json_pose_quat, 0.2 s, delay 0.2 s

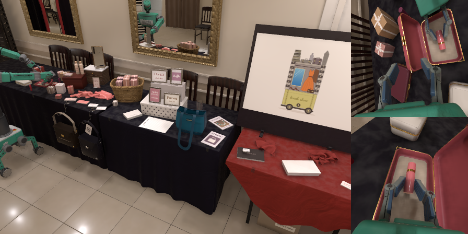R 631 -54 30, -13 76 -64, 99 17 0, 22. L 684 44 171, 44 -40 -80, -89 -15 -42, 53. Base. Camera -1236 -2923 1345, 75 40 -52, 46 -89 -1
{"right": {"position": [0.631, -0.054, 0.030], "rotation": [0.325, -0.582, -0.693, -0.274], "gripper": 0.022}, "left": {"position": [0.684, 0.044, 0.171], "rotation": [0.008, -0.689, 0.653, -0.315], "gripper": 0.053}, "base": [0.000, 0.000, 0.000]}

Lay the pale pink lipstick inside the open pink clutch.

{"right": {"position": [0.632, -0.054, 0.017], "rotation": [0.324, -0.585, -0.691, -0.275], "gripper": 0.035}, "left": {"position": [0.683, 0.044, 0.171]}}
